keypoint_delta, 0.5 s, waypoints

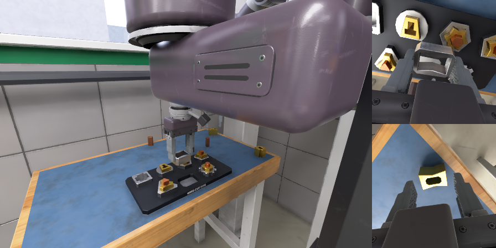R 145 276 879, 0 100 0, 100 0 2, 60. L -20 252 493, -2 100 0, 80 2 60, 57. Base. Camera 1134, 0 29 96, 100 1 0

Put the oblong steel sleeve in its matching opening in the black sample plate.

R500500500 L520534454500499491513502507 B500500500
